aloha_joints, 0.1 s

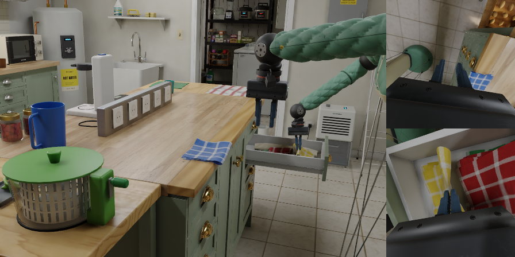R joints 12 69 -55 101 75 -57 -70, 466 -479 698, -14 24 -96, 99 8 -12, 4. L joints 74 95 -86 124 85 -80 -60, 509 574 1110, 0 0 -100, 100 0 0, 28. Torso joints 855. Base. Camera 348 1647 1400, 32 -90 -28, -94 -34 2
[1.298, 1.663, -1.493, 2.171, 1.480, -1.394, -1.050, 0.26, 0.208, 1.198, -0.957, 1.770, 1.302, -0.994, -1.216, 0.04, 0.855, 0.000, 0.000, 0.000]

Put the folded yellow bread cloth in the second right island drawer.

[1.298, 1.663, -1.493, 2.172, 1.480, -1.394, -1.050, 0.26, 0.225, 1.164, -0.960, 1.728, 1.295, -1.017, -1.227, 0.00, 0.855, 0.000, 0.000, 0.000]
